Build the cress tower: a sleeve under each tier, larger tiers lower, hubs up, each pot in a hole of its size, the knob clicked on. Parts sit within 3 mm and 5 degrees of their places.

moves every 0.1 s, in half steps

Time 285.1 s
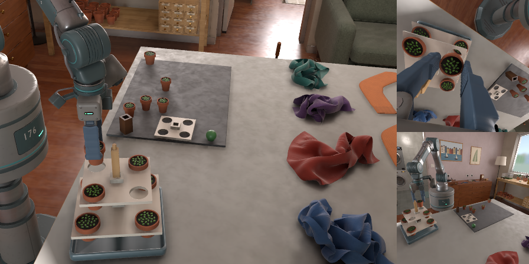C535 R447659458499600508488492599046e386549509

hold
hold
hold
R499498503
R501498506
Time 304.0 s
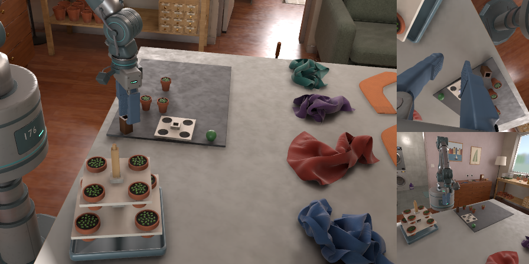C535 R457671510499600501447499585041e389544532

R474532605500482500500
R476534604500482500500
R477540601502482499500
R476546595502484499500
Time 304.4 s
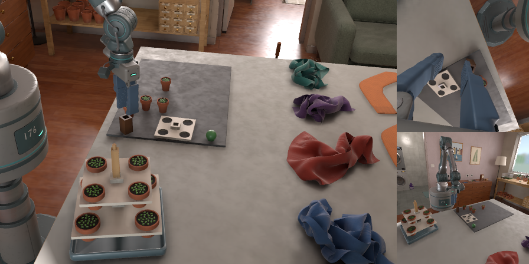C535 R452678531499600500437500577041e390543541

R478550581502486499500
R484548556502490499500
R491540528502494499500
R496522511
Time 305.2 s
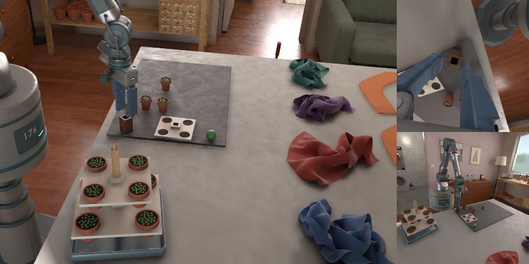C535 R449689544500600500431500572041e396546545

hold
hold
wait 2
R496498497
hold
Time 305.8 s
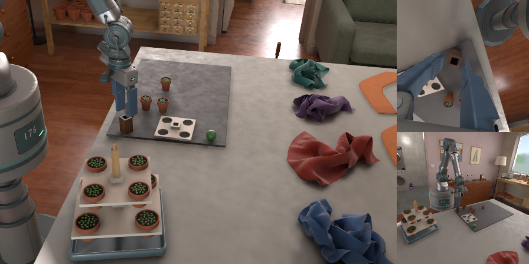C535 R449689544500600500431500572041e396546545

hold
R499498498
hold
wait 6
R499514498499502498500
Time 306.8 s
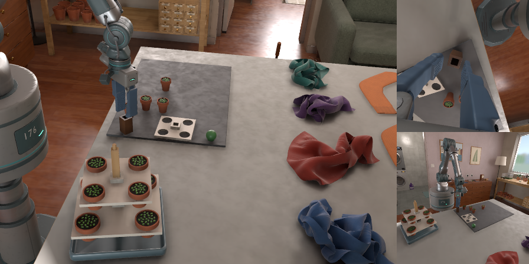C535 R449689543500600500431500572041e396546545

R501528497499504498500
R501538497500504500500
R499536498
R497530499
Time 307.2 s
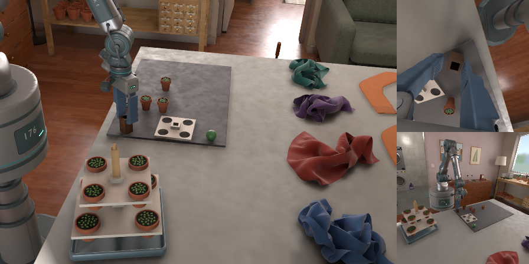C535 R449695543500600500433500574041e402550545

R498520501
R500508500
R499502498
hold
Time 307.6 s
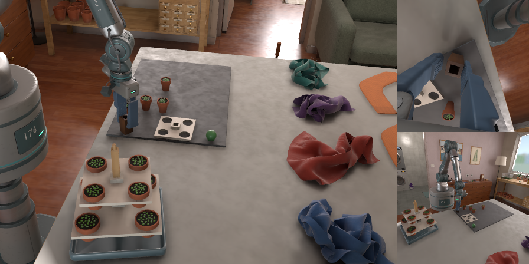C535 R449699543500600500433500574041e404551545

R499496498500500500476
R499496498
hold
hold
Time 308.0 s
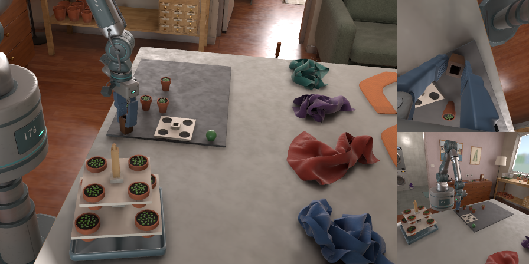C535 R450699543500600500433500574030e404551545

hold
hold
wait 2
R499476494500502500500
R500454482500504500500
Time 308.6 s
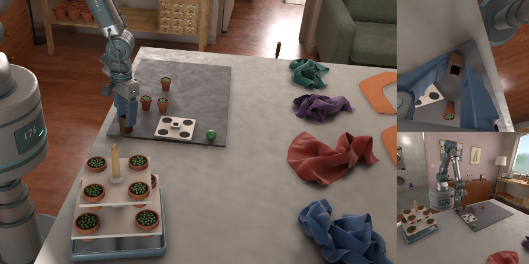C535 R450698542500600500433500574029e403551544

R506432455499508498500
R509424430500512500500
R514422412500516500500
R513424405500518500500
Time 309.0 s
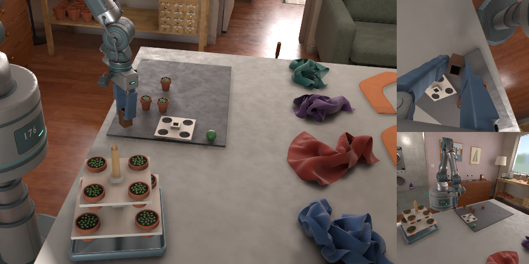C535 R452684530500600501439500579029e394545539

R512426404498520501500
R512428404498520501500
R514430403498520501500
R515430400498520501500
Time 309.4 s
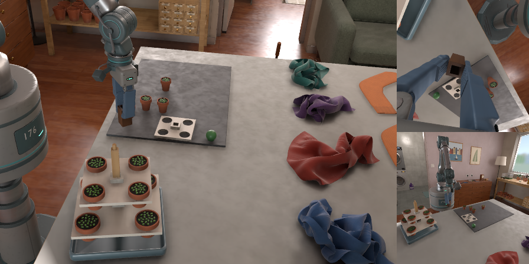C535 R455670511500600501450499587029e387542533

R515430400498520501500
R513432401498520501500
R513434401498520501500
R513434401498520501500
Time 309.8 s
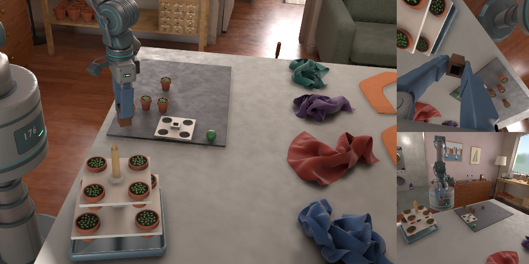C535 R458656491500600501463499593029e385543527

R515434400498520501500
R515434400497520499500
R517438399497518499500
R514440398498518501500
